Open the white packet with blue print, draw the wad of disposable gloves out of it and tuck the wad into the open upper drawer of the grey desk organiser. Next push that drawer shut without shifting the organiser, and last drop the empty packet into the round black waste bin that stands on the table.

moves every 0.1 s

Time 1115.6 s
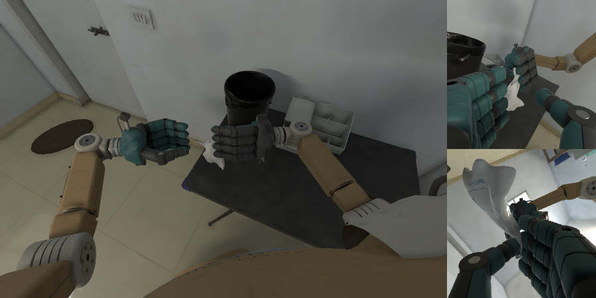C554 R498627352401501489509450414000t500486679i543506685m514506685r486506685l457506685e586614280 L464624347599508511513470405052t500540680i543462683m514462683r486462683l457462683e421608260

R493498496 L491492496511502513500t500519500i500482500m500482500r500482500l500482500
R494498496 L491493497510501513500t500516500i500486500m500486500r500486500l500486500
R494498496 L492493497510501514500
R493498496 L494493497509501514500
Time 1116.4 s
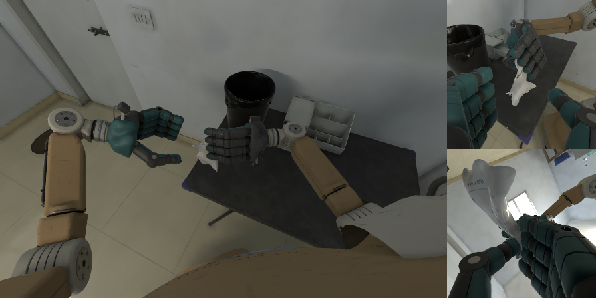C554 R493627350401501489509450414000t500486679i543506685m514506685r486506685l457506685e583616278 L460621347588546513515499401096t500562681i543440684m514440684r486440684l457440684e420608259

R493499497 L505494503498499516500
R493498497 L506494504498499516500i500499500m500499500r500499500l500499500
R493497496 L505494504498499515500
R493498496 L503495502499499510500
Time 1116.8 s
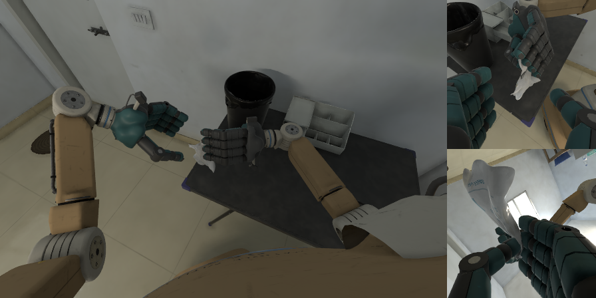C554 R490627349401501489509450414000t500486679i543506685m514506685r486506685l457506685e580617277 L461619349575565513517500402099t500564681i543439684m514439684r486439684l457439684e426606265

R494498496
R496498497
hold
hold
